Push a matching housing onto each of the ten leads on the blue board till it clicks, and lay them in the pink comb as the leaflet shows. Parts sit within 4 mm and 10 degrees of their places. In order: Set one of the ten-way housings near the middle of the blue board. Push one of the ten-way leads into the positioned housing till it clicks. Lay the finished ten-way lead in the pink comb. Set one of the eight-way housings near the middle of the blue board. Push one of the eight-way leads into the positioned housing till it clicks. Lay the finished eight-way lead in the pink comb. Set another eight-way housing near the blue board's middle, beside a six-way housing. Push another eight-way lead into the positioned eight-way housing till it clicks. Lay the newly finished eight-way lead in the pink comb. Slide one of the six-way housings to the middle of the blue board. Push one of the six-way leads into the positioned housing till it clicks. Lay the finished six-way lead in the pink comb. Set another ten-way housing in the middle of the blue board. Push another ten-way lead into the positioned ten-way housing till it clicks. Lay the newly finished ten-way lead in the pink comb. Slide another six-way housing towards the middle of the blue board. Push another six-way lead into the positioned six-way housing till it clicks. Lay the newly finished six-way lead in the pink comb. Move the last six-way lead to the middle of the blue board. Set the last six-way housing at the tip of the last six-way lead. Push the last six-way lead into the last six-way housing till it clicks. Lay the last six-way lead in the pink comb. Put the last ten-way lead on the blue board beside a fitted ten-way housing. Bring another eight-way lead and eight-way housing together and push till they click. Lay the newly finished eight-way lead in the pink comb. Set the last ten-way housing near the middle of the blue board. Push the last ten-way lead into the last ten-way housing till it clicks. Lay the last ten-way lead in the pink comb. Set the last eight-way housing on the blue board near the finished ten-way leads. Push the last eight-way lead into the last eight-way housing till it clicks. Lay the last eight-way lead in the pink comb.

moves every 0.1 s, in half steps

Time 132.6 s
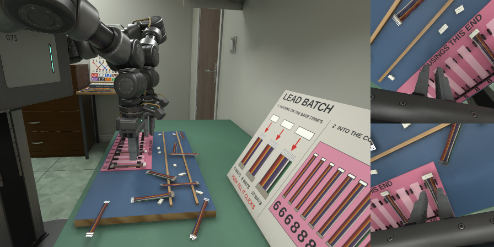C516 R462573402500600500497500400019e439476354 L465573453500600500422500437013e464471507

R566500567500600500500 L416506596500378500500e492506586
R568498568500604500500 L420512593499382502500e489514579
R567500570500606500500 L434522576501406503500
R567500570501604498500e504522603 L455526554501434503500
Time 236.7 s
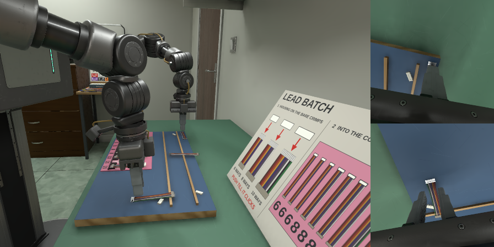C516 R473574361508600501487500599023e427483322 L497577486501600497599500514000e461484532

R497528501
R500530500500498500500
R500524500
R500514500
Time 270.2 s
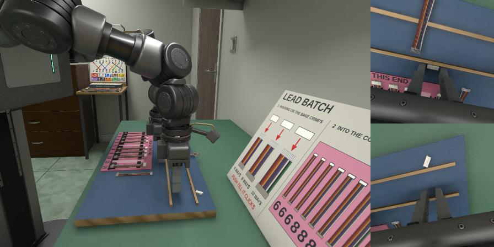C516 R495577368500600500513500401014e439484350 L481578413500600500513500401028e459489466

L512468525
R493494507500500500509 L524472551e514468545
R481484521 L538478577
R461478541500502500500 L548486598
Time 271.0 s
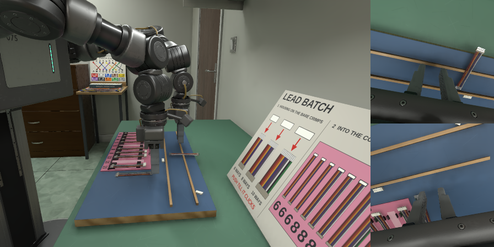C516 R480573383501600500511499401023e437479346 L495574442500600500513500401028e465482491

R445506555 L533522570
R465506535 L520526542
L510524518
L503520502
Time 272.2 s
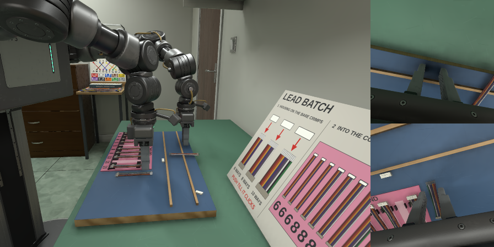C516 R472575391500600500511500401023e438480347 L500580452500600500513500401028e466486497

R496532499
R500528500500498500500
R500520500
R500510500
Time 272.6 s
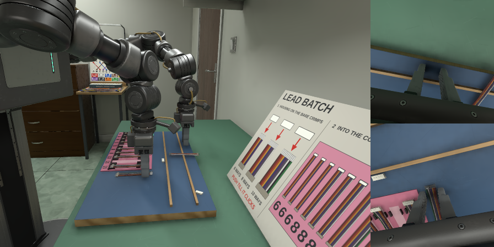C516 R472580391500600500513500401023e439484348 L500580452500600500513500401028e466486497

R500504500
hold
R500502500500500500477
hold
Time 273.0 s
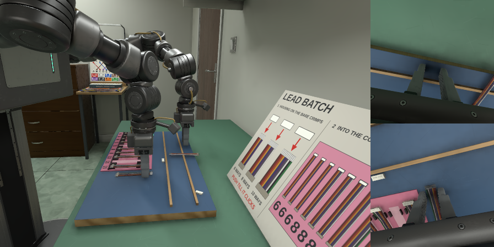C516 R472580391500600500513500401018e439484348 L500580452500600500513500401028e466486497

hold
hold
R498494499
R498482499
R501470510
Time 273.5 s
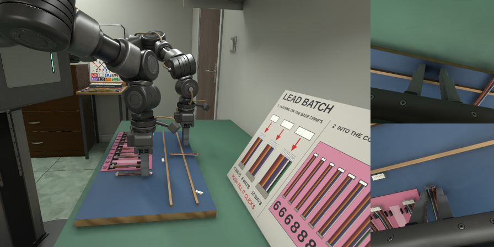C516 R472579391500600500513500401017e438483347 L500580452500600500513500401028e466486497

R503468528
R505476558501500503500
R509488585499500504500
R511502593499500504500
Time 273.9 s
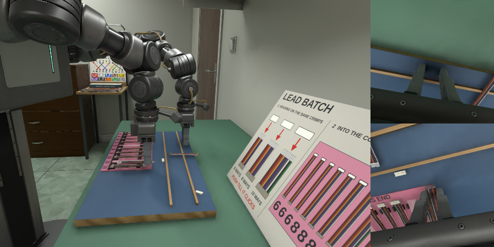C516 R472574398499600500513500401017e440481356 L500580452500600500513500401028e466486497

R507516576
R503522547
R501520520500500500500
R501516503
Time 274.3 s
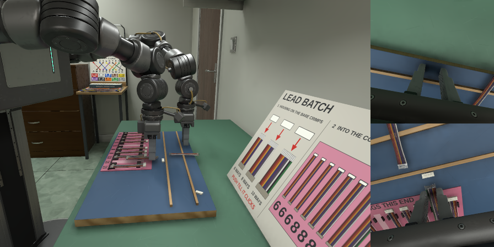C516 R474578412497600500513500401017e442484367 L500580452500600500513500401028e466486497

R501512498e501504503
R500508500500500500515e500498500
R500502500500500500506
hold
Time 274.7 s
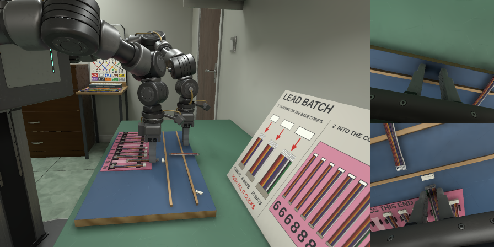C516 R474579412497600500513500401025e442485367 L500580452500600500513500401028e466486497

hold
R500500500501500498500
R499502502501500496500
R499502502501500496500
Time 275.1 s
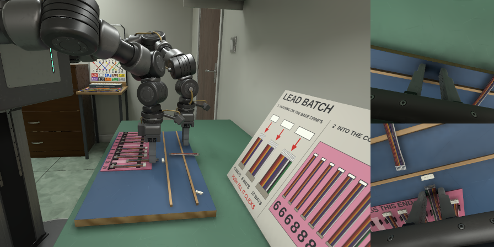C516 R474580412498600500513500401023e442485367 L500580452500600500513500401028e466486497

hold
R500502500501500498500
hold
R500502500500500500477
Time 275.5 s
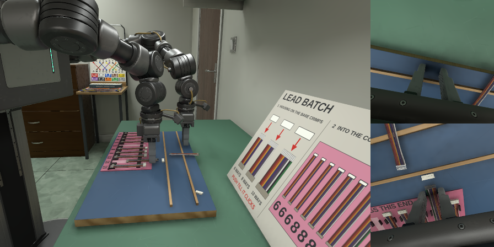C516 R474580412500600500513500401023e442485366 L500580452500600500513500401028e466486497

hold
hold
hold
hold
hold
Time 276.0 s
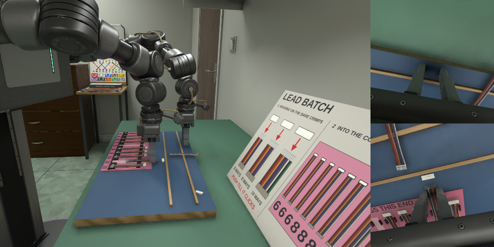C516 R474580412500600500513500401017e442485366 L500580452500600500513500401028e466486497

R501500498499500504500
R504500501500500512500
R504500501498500513500
hold
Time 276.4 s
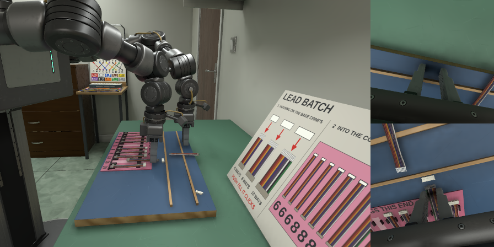C516 R474580412493600499513500401017e442485369 L500580452500600500513500401028e466486497

hold
R500498500
hold
L497500501
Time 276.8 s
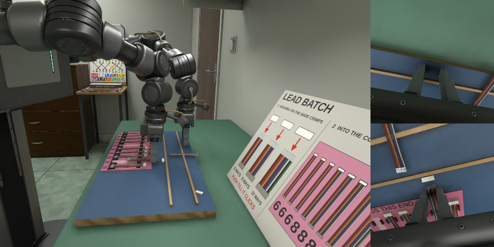C516 R475579412493600499513500401017e442485370 L500580452500600500513500401028e466486497

R504500501 L491500499
R509500501499500502500 L482500498
R512500500 L485500497
R513500502 L493502500
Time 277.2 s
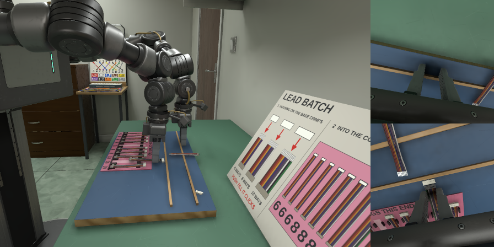C516 R476579412492600499513500401017e443485372 L498580451500600500513500401028e466486498

R513500502 L497504501
R513500502 L497506501
R513500502 L496508499
R512500500 L494510498
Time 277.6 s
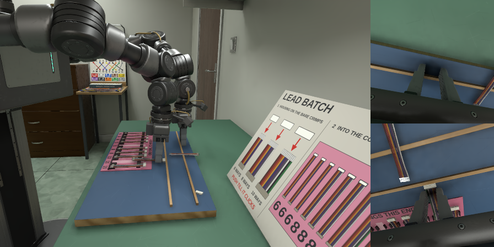C516 R478580412492600499513500401017e443486375 L498580451500600500513500401028e466486498

R512500500 L491512499
R515500503 L489516498
R519500503 L487518498
R524500504 L485520497
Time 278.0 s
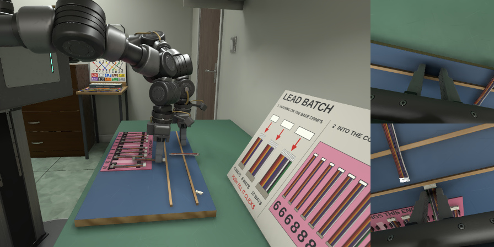C516 R478579412490599498513500401017e443486377 L498580451502600500513500401028e466486498

R528500504 L481522497
R531500504 L479526496
R533500505503500492500 L477528495
R534498503 L474530495
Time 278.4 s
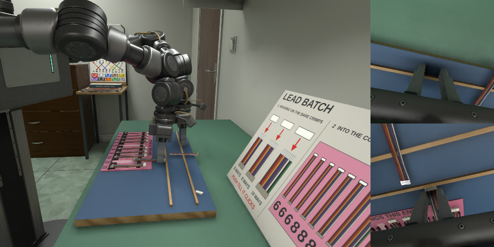C516 R480580412488599498513500401017e443487379 L498580452503600500513500401028e466486498

R536498504 L472530496
R540498505 L470530495
hold
R537500505 L472530496
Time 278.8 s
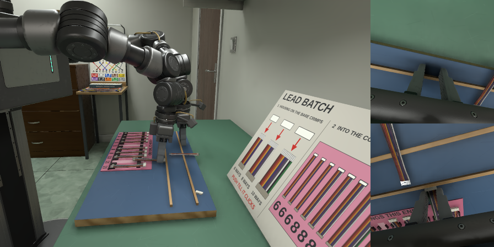C516 R480580412486599498513500401017e442488381 L498580452505600501513500401028e466486499

R522500503 L482524495
R509498501502500487515 L492518497
R507498500502500489506 L497514498
R506498502 L500506500
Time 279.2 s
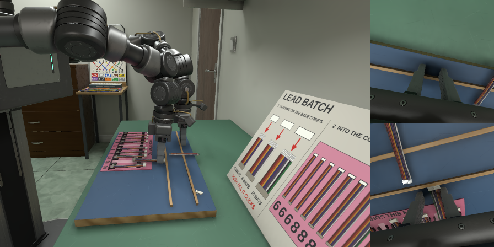C516 R480580413491600498513500401029e443487377 L498580451501600500513500401028e466487498

R507498497 L502490501
R503496499 L503476499e498476496
R489496498502500494500 L503476499
R474498495502500489500
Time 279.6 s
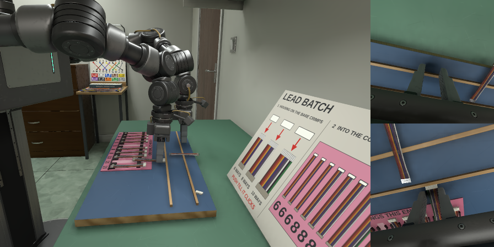C516 R479579412492600499513500401023e443486374 L499577451500600500513500401028e466483498

R461500494502500487500 L500498500
R463500495502500489500
R474500500502500494500 L501500503
R490502501
